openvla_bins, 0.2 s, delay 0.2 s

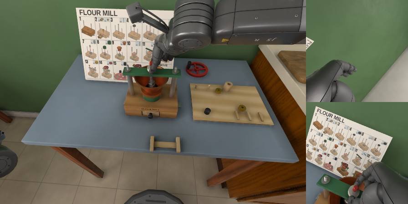R -1 -115 462, -33 56 76, 7 -79 61, 12, tips 15 27 124, 15 62 126, 7 45 63, -10 43 56, -22 42 51. L -422 -54 261, -1 -62 -79, 20 77 -61, 96, tips 15 11 123, 21 -104 125, 4 -105 125, -12 -105 122, -28 -103 103. Base. Head 4 45. Camera 1291, -1 -62 -79

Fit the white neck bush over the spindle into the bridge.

129 130 130 128 128 128 0 128 128 128 128 128 128 128 128 128 128 128 128 128 128 128 128 128 128 128 128 128 255 128 128 128 128 128 128 128 128 128 128 128 128 128 128 128 128 128 128 128 128
